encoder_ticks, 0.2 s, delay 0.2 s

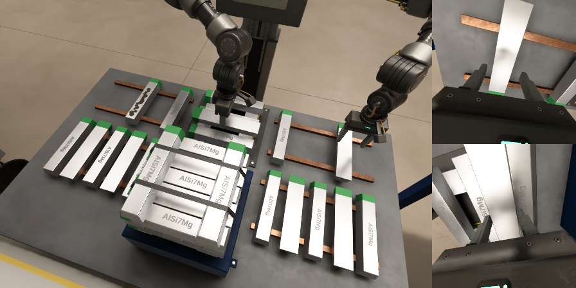R joints 100 -6 -118 68 -65 20 -102, 575 -4 113, 0 0 -100, 100 -2 0, 54. L joints 105 50 -125 91 -66 9 -51, 527 443 97, 0 0 -100, -2 -100 0, 70. Torso joints 788. Base. Camera 1132 115 788, -54 -15 -83, -29 96 2
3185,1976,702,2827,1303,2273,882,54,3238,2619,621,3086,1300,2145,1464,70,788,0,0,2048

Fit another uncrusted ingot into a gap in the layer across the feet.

3158,1975,690,2823,1321,2252,878,44,3176,2612,620,3061,1347,2117,1455,70,789,0,0,2048
